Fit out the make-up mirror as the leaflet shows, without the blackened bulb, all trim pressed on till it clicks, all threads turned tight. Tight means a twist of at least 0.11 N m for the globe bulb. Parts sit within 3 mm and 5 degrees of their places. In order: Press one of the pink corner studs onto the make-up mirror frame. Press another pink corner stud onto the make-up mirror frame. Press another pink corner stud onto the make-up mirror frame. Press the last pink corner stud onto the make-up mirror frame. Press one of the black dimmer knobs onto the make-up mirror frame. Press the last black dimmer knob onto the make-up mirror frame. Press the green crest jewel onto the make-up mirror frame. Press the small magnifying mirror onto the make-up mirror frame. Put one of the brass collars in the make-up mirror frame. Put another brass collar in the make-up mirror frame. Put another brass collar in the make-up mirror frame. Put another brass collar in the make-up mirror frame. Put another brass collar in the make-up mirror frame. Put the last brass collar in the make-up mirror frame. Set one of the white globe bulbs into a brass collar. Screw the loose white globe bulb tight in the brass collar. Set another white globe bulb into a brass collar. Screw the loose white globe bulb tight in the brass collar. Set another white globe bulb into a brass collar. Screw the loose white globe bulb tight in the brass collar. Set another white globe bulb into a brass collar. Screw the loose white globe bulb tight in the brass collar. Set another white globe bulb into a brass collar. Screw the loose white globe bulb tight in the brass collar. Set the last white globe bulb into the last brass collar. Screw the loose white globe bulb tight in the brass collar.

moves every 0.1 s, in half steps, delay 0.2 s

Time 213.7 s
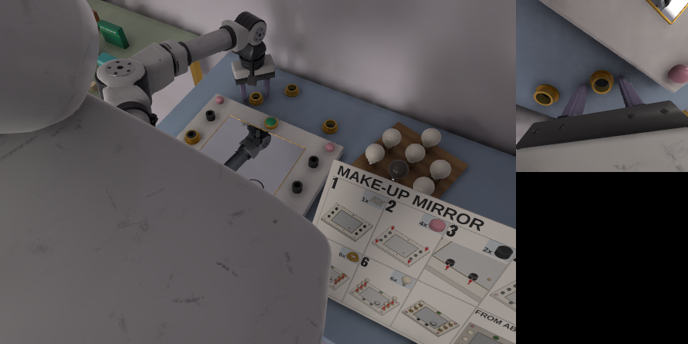C556 R487696445500600500403500477056e431617377

hold
R502500499500500500460
R500500500500500500460
R500500500500500500460
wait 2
R500500500500500500460
hold
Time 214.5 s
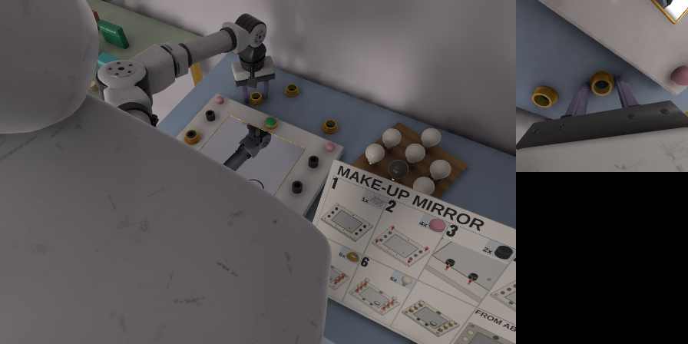C556 R487696445500600500403500477040e431617377

hold
R500498500
R500488500
R499472498
R491454496
R479442489
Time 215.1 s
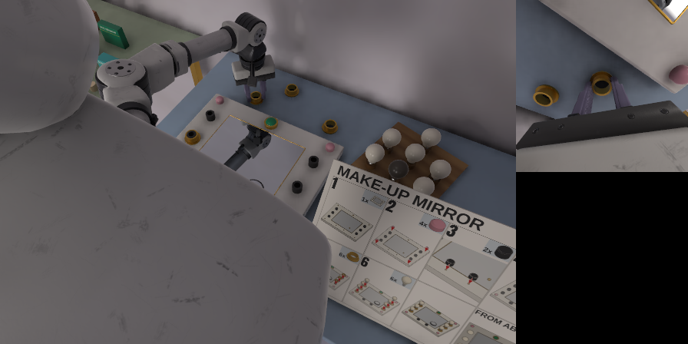C556 R487694445500600500403500477032e431616377

R455438481
R434442470
R417456462
R412468458498500501500e423486449
R412482458e432492448
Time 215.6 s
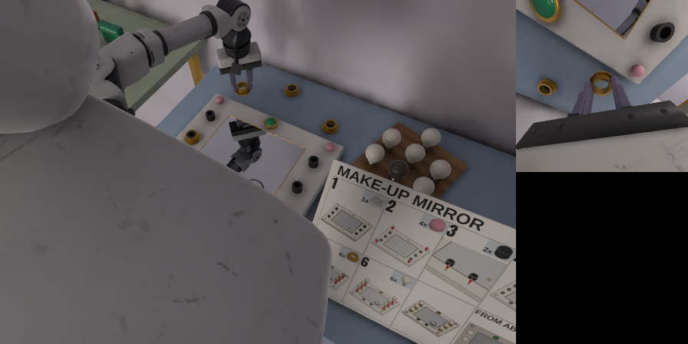C556 R474679439500600501403500477032e417607370

R418494464
R433500469
R451496479
R469502484
R483502492
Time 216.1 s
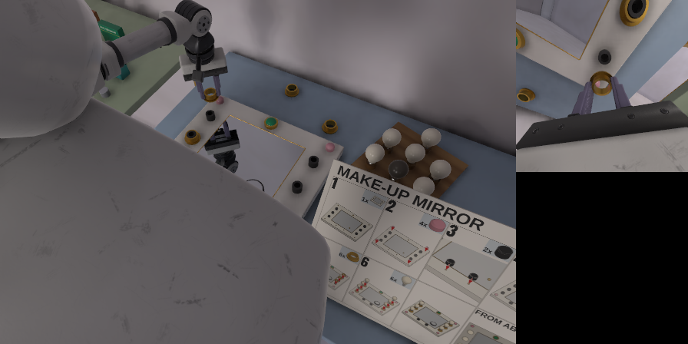C556 R455676430500600500403500477032e402605358

R493502497
R497500499
hold
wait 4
R501502494
R505506490
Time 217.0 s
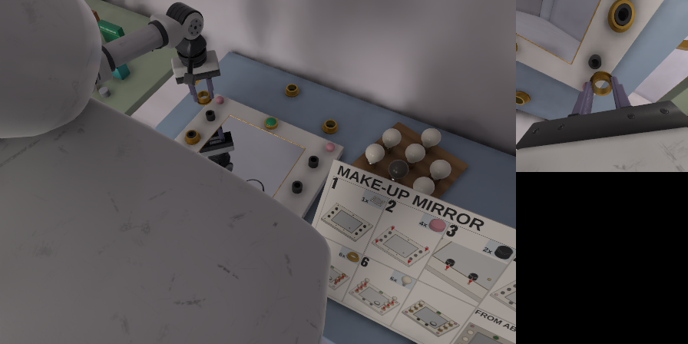C556 R453677429500600500403500476032e401605356

R508510483
R511510476
R511512476
R511512479
R508512486
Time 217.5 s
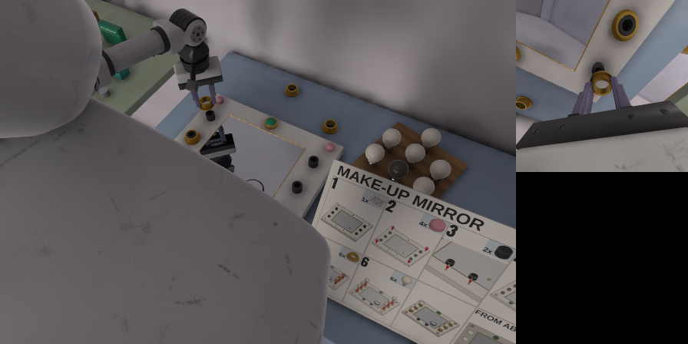C556 R454679425500600500403500476032e399605355

R505512490
R501512494
R501510497
hold
hold
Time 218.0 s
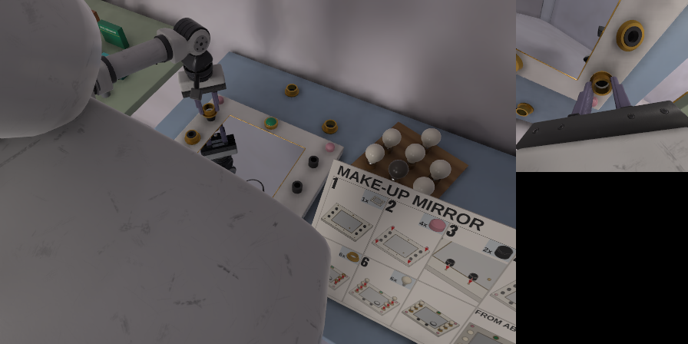C556 R456682422500600500403500476032e399607354

hold
R500502500
R498506501
R498510501
R501512502
R501512502
R500510500
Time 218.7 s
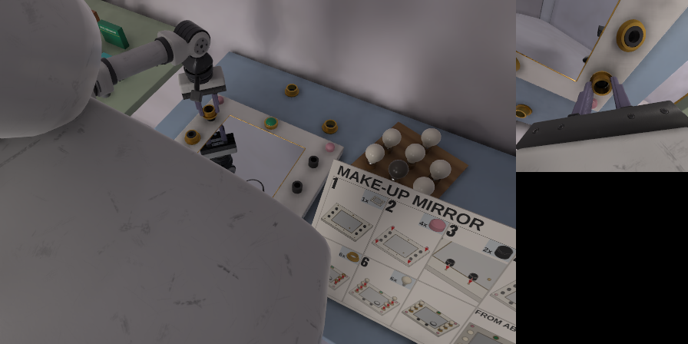C556 R456684422500600500403500477032e399608355

R500510500
R500510500
R500512500
R500512500
R500508500
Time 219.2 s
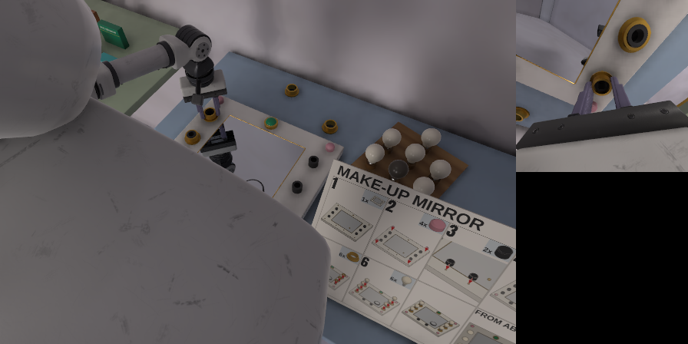C556 R456687422500600500403500476032e399610355

hold
hold
R500502500500500500524
hold
hold
hold
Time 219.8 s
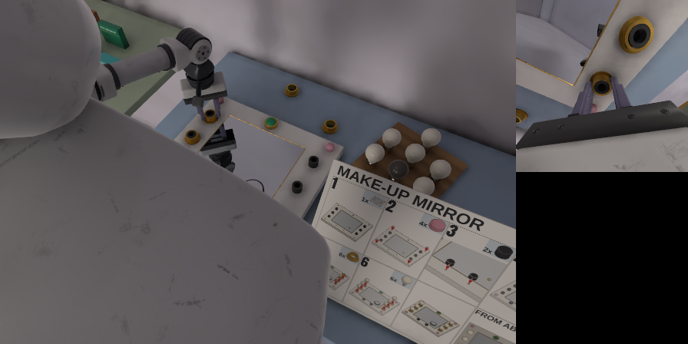C556 R456688422500600500403500476032e399610355

R500500500
hold
R500494500
R500482500
R507464503
R520450509
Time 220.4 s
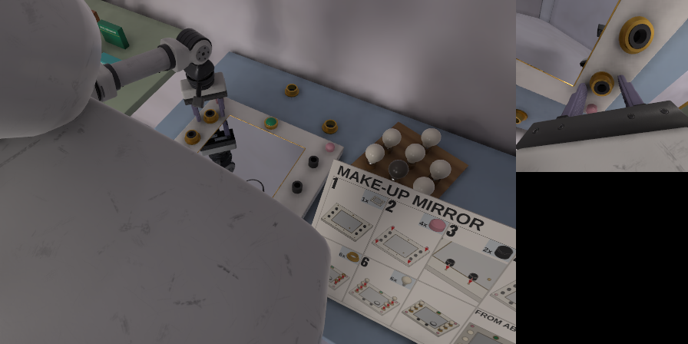C556 R456687422500600500403500477056e399609355

R543454520
R570474536
R590494545
R597504550
R597508550
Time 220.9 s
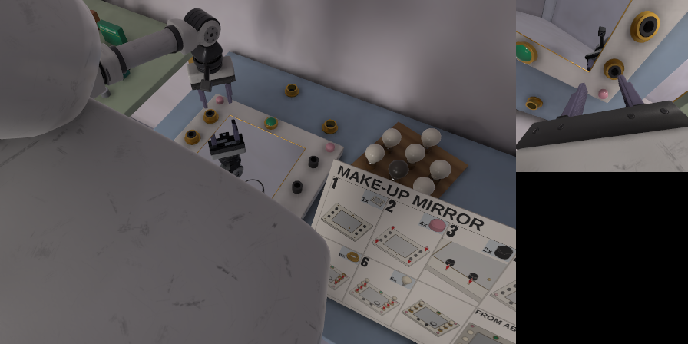C556 R467678428500600500403500476056e409606364

R597510550
R597514550
R597518550
R593520548
R587520545
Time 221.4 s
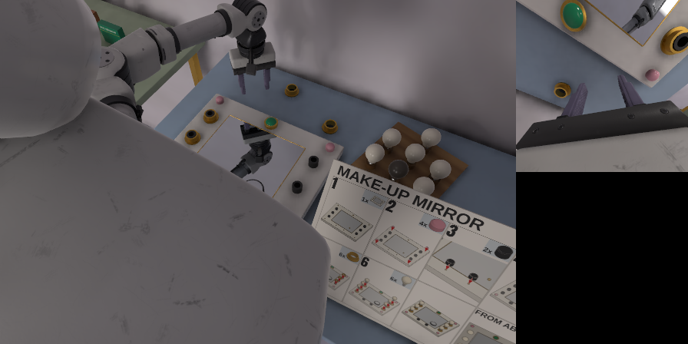C556 R492681441500600499403499476056e433609379

R574518539
R557516531
R539512521
R523508514
R511504507
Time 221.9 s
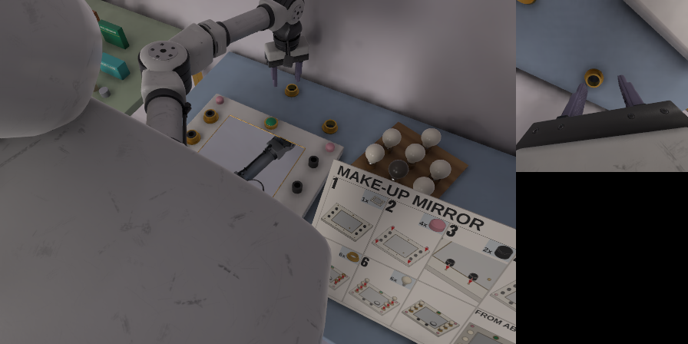C556 R512686451499600499403499477056e455613384

hold
hold
hold
hold
hold
hold
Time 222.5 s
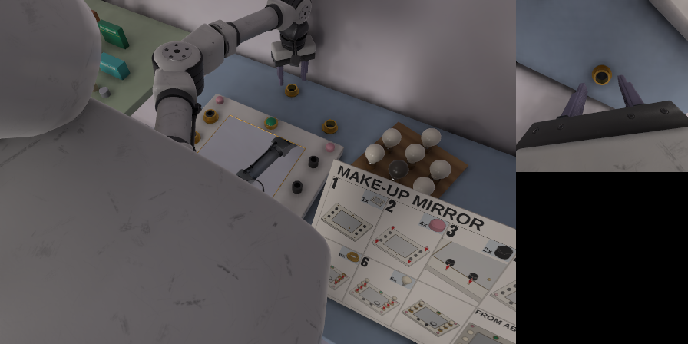C556 R514686452500600500403500476056e457614384

hold
R501514502
R501528502
R500540500
R498540501
R498532501
R498518501
R500508500
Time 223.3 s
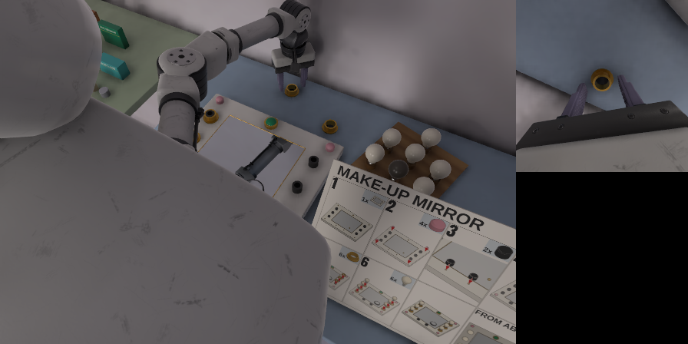C556 R514694452500600500403500477056e458617384

hold
hold
hold
R500498500500500500460
R500500500500500500460
R500500500500500500460
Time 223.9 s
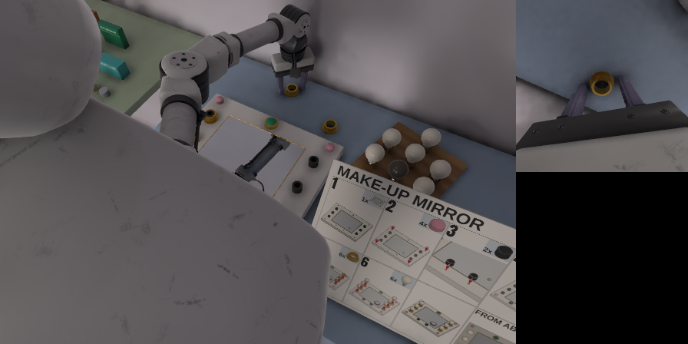C556 R514696452499600500403499477056e458619384

R500500500500500500460
R500500500500500500466
hold
R500492500
R500480500
R502464492500506500500
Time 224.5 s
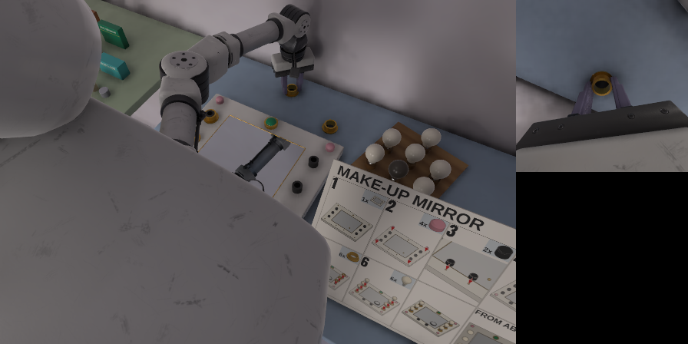C556 R514696452499600500403499477033e458619384

R504450476500516500500
R507448451500524500500
R513458423500528500500
R516470405498528501500e443484488
R518474397497528499500e448486488
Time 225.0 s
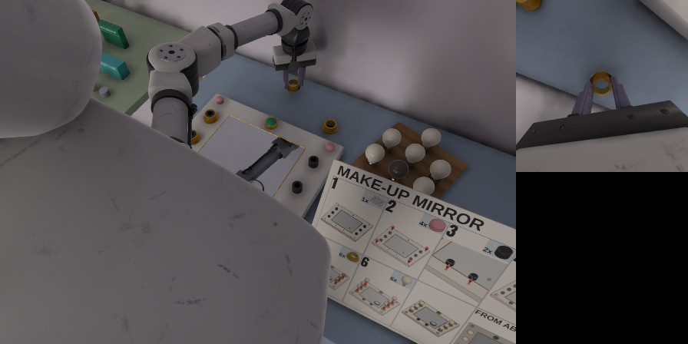C556 R515685445500600501401500489033e449611383

R520478393497528499500
R519482391498528501500
R519484391498528501500
R519488391498528501500
R519490394497528499500
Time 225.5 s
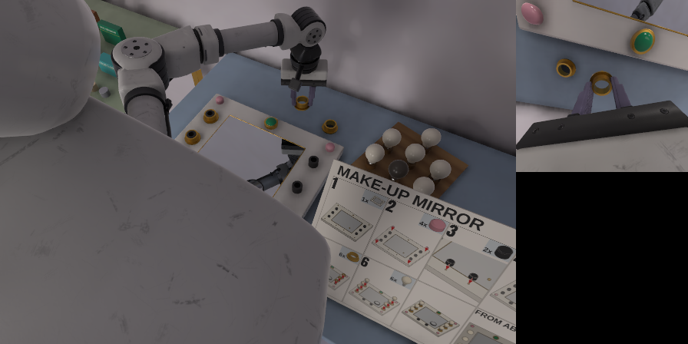C556 R520679418500600501401499515033e439607381

R517494400497528499500
R515496415498526501500
R514498435498522501500
R509500454500518500500
R505500471500510500500
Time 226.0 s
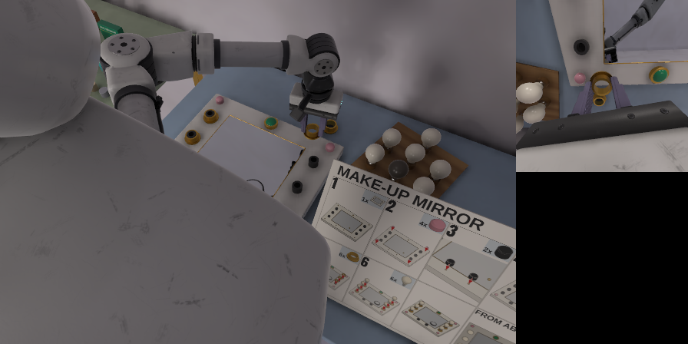C556 R525677393499600500408499538033e437605380

R502500485500504500500
hold
R502500499
hold
hold
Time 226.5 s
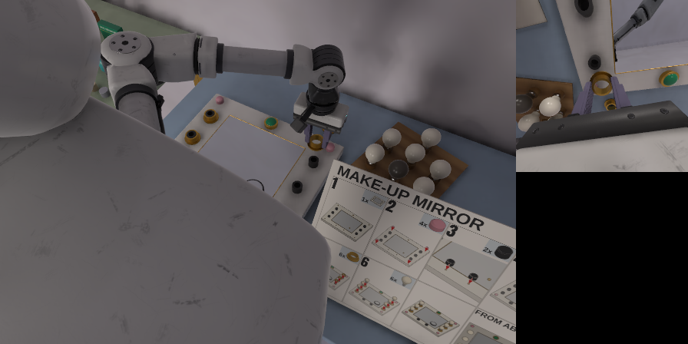C556 R526677387500600500410500544033e437604380

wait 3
R500502496
R497504488
R494508480
R492510476
R494512475
R495512477e494512499
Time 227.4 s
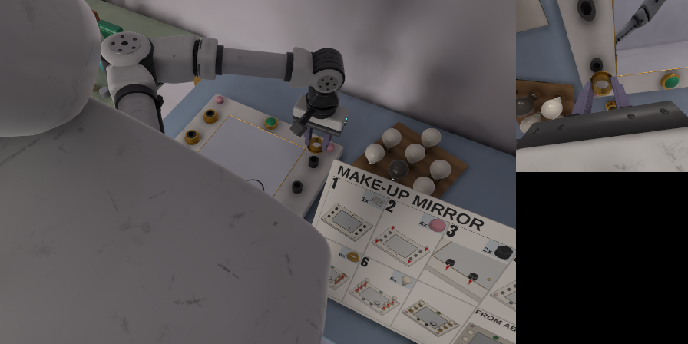C556 R525678385500600500410499544033e437605380

R497512483
R496512490
R498510497
R499508498
R500506500
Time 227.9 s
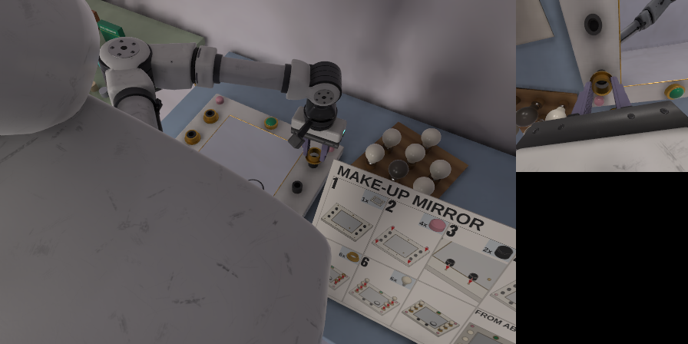C556 R524681380500600500410500544033e436607380

hold
hold
hold
R500502500
R500506500
R500510500
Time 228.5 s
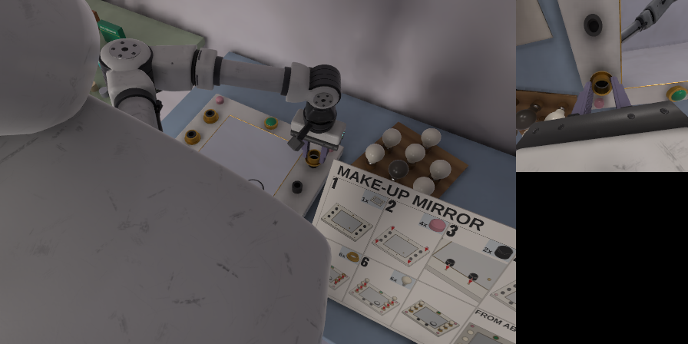C556 R524682380500600500410500544033e436608380

R500510500
R500510500
R500510500
R500512500
R500512500
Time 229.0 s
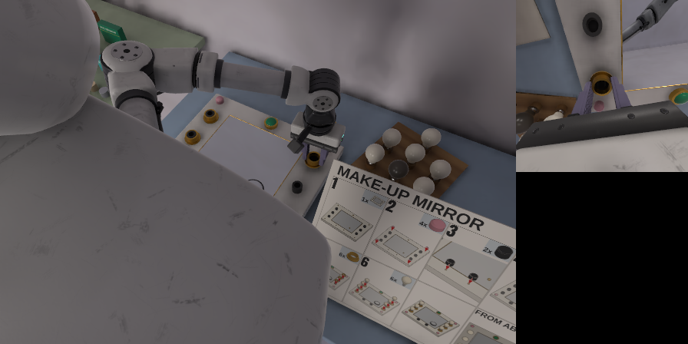C556 R524685380500600500410500544033e436609380

R500510500
R500510500
R500508500
hold
hold
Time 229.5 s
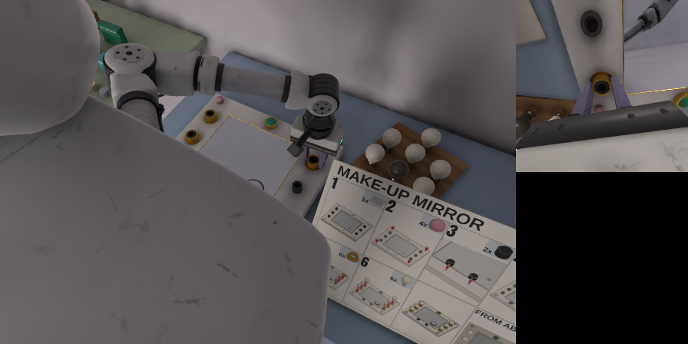C556 R524688380500600500410500544033e436610380

R500502500500500500523
hold
hold
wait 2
R500500500
R500494500
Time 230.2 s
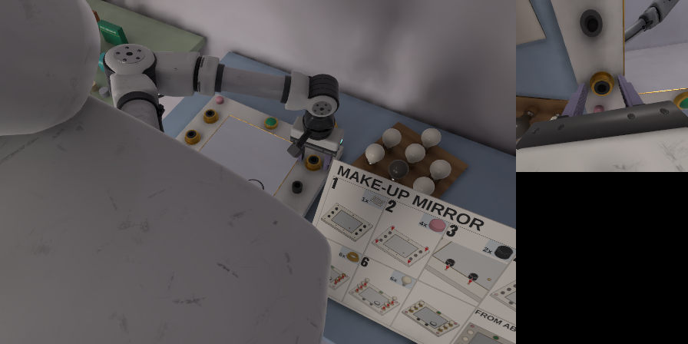C556 R524688380500600500410500544056e436610380

R500482500
R503466505500498500500
R508452516500492500500
R515456540500486500500
R528472567500484500500
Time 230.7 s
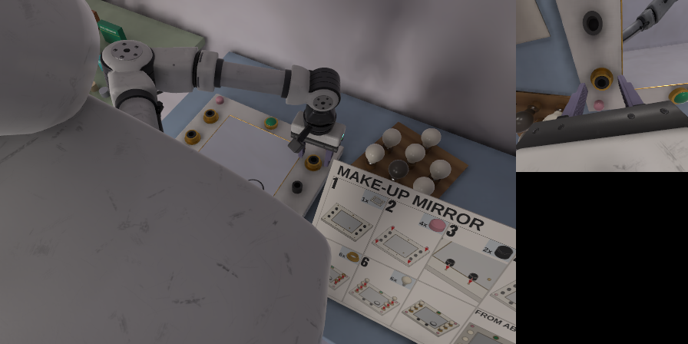C556 R525681381500600500409500542056e436607380

R538492587500486500500
R539504593500486500500
R537516590500486500500
R533526583500486500500
R527532570502486499500
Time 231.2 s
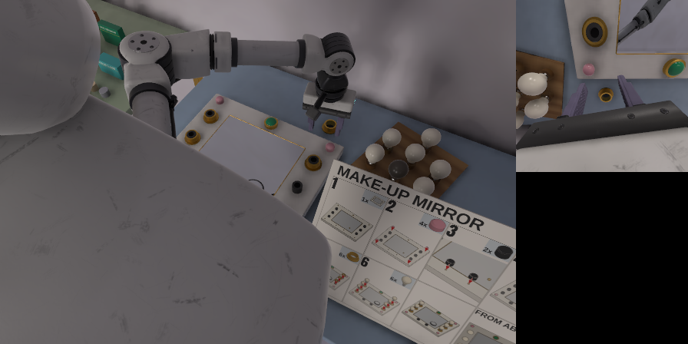C556 R533679403499600499404500529056e447607383

R521530553502488499500
R514524534502490499500
R510516520
R505510511
hold
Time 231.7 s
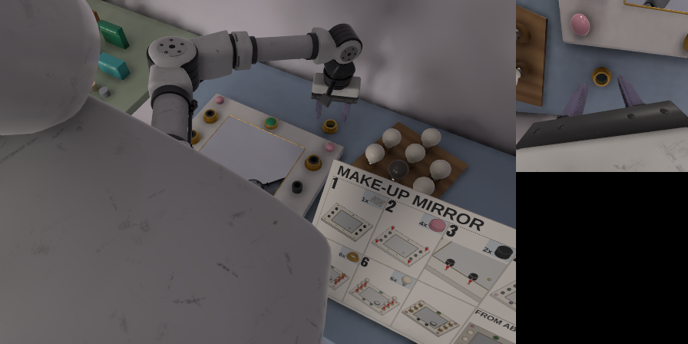C556 R538686415500600500402500520056e456611384

hold
hold
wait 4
R500512500
R502526499e502522499
R502538499
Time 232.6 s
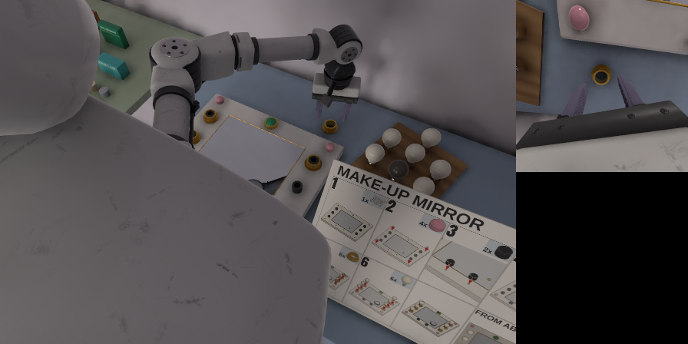C556 R539687416500600500402500520056e456612384

R503540501
R500530500
R500518500
R498508501
hold
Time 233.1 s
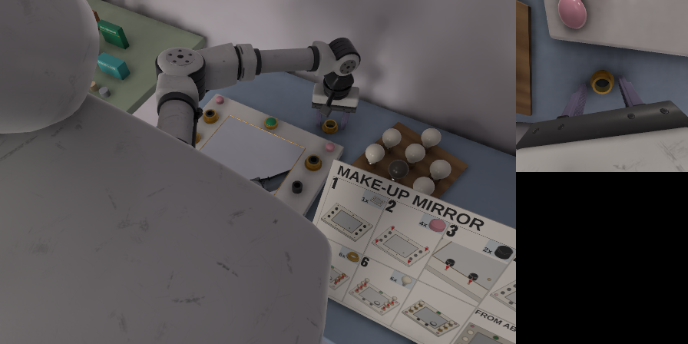C556 R539695415500600500402500520056e457617384

hold
R500500500
R500500500500498500460
R500500500500498500460
R500500500500500500460
hold
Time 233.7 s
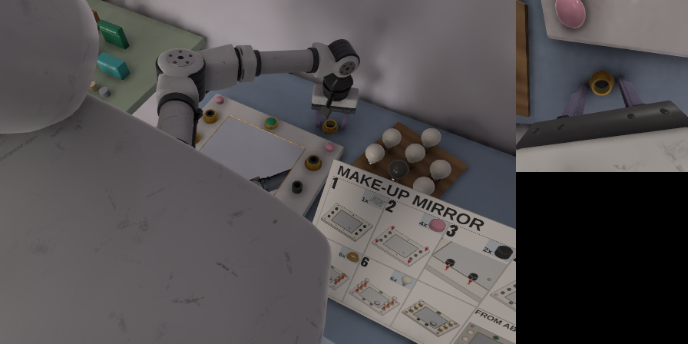C556 R539696416500600500402500519056e457617384

R500500500500500500460
R500500500500500500465
R500498500
R500488500
R499474498500502500500
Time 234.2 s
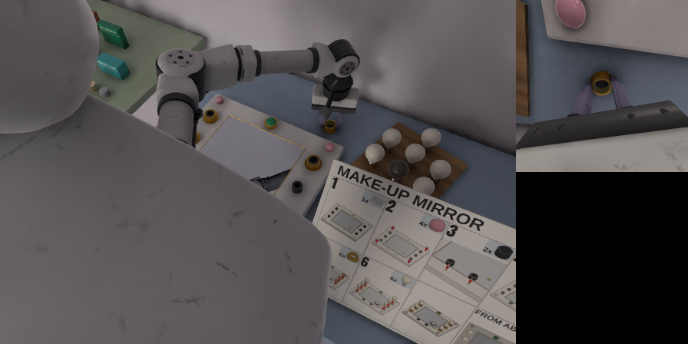C556 R539696415500600500402500520033e457617384

R494454490500506500500
R487440475500512500500
R478434453500516500500
R465442432498516501500
R457454416498516501500
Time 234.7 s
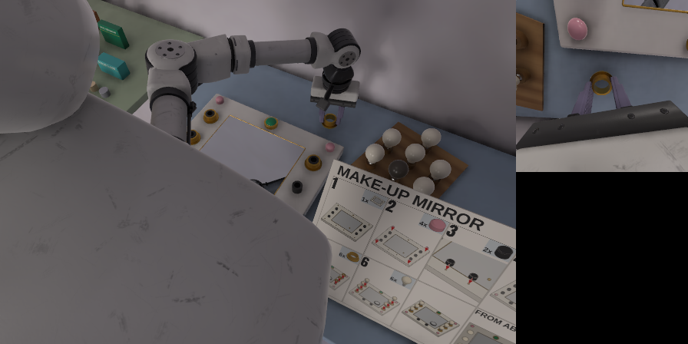C556 R536684410500600500404500527033e451610384

R452470408498516501500
R450484404498516501500
R451492403498516501500
R453498406498516501500e446498482
R456504414498516501500
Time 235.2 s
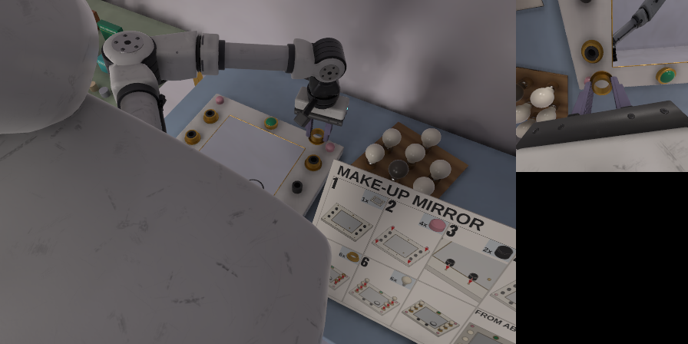C556 R525676389500600500408500540033e438605380

R464506431498514501500
R474506448498512501500
R484504467498508501500
R491502482500504500500
R495500492500502500500
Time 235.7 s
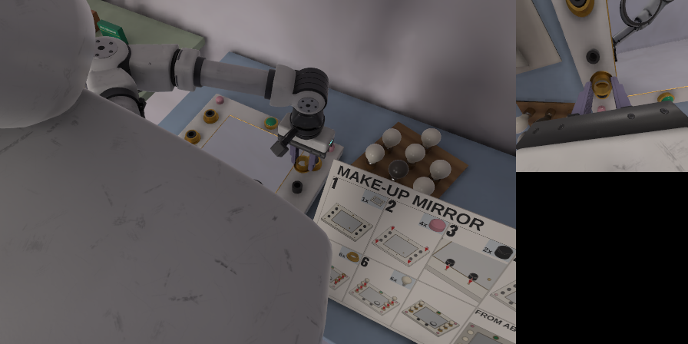C556 R516677370499600500414500551033e428604376

hold
hold
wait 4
R500502496
R498504489
R494508480
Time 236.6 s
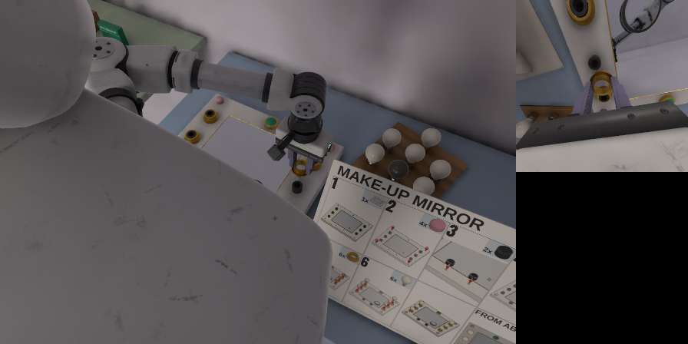C556 R515677369499600500415500552033e427604376

R492510476
R492510476
R492510476
R494512483
R496512490
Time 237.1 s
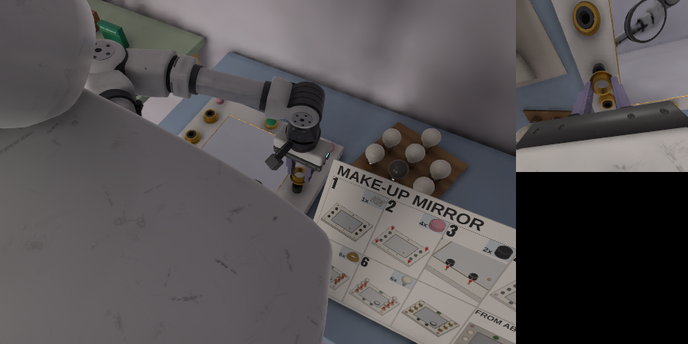C556 R514679364500600500415500552033e426605375

R498510497
R499510498
hold
hold
hold
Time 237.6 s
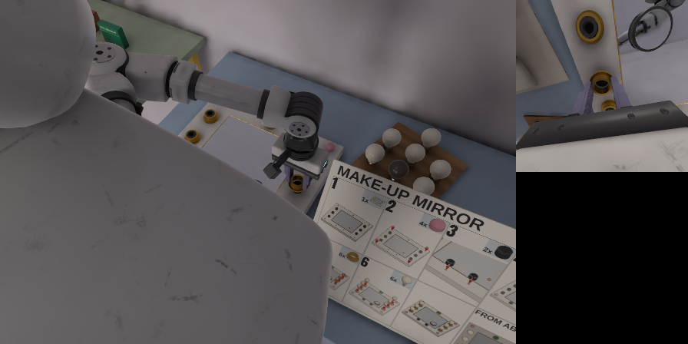C556 R513682362499600500415500552033e426606375

R500502500
R500506500
R500510500
R500510500
R500512500
R500512500
